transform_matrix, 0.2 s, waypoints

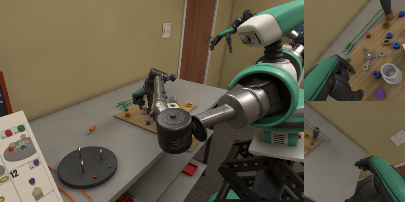R 395 -376 300, 0 0 -100, 100 0 0, 96, tips 15 -12 123, 21 106 124, 4 106 125, -13 107 122, -28 104 102. L 545 172 61, 0 -1 -100, -95 32 0, 27, tips 15 -18 124, 15 -76 125, 6 -43 74, -10 -40 66, -22 -39 59. Base. Camera 21 890 496, 51 -76 -40, -82 -57 4
right matrix: 0.000 1.000 0.000 0.395 1.000 0.000 0.000 -0.376 0.000 0.000 -1.000 0.300; gripper: 0.096; thumb: 0.015 -0.012 0.123; index: 0.021 0.106 0.124; middle: 0.004 0.106 0.125; ring: -0.013 0.107 0.122; little: -0.028 0.104 0.102
left matrix: -0.316 -0.949 -0.002 0.545 -0.949 0.316 -0.007 0.172 0.007 -0.001 -1.000 0.061; gripper: 0.027; thumb: 0.015 -0.018 0.124; index: 0.015 -0.076 0.125; middle: 0.006 -0.043 0.074; ring: -0.010 -0.040 0.066; little: -0.022 -0.039 0.059
base: 0.000 0.000 0.000

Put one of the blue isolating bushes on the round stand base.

right matrix: 0.000 1.000 0.000 0.396 1.000 0.000 0.000 -0.376 0.000 0.000 -1.000 0.300
left matrix: -0.355 -0.935 -0.002 0.537 -0.935 0.355 -0.008 0.138 0.008 -0.001 -1.000 0.064; little: -0.021 -0.039 0.059
